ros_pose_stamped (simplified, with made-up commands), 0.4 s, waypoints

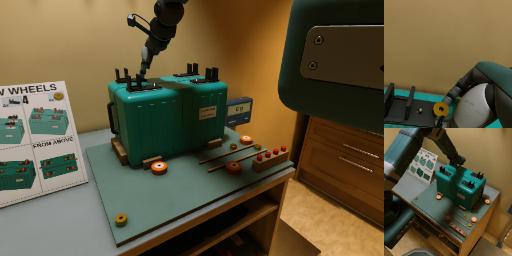R 735 -20 266, 20 33 -92, 85 -52 0, 9, tips 12 30 123, 15 63 125, 7 45 63. Base. Camera 57 334 399, 69 -60 -41, -65 -76 1
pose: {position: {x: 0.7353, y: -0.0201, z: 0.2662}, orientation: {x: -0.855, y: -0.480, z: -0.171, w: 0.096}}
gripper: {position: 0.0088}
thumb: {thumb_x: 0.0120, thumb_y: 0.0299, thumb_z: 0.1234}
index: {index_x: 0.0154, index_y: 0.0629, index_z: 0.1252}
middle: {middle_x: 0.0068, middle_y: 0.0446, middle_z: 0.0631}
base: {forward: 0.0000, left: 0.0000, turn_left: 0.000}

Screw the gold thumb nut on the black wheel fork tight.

pose: {position: {x: 0.7361, y: -0.0206, z: 0.2649}, orientation: {x: -0.862, y: -0.456, z: -0.197, w: 0.102}}
gripper: {position: 0.0000}
thumb: {thumb_x: 0.0205, thumb_y: 0.0484, thumb_z: 0.1175}
index: {index_x: 0.0182, index_y: 0.0447, index_z: 0.1189}
base: {forward: 0.0001, left: 0.0000, turn_left: 0.000}
